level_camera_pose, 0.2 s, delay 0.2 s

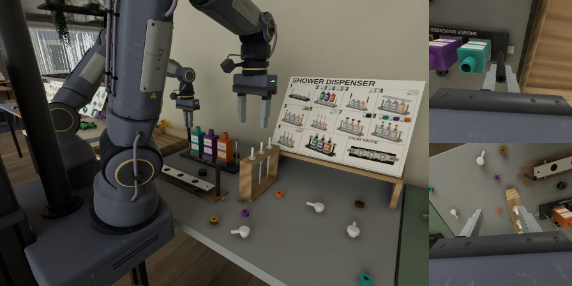R 100 161 609, 0 100 0, -64 0 77, 66. L -127 293 1058, 0 100 0, -77 0 63, 14. Base. Camera 444, -1 35 94, 100 2 0
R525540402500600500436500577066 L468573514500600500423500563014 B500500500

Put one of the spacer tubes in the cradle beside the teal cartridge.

L468586514500600500423500563007
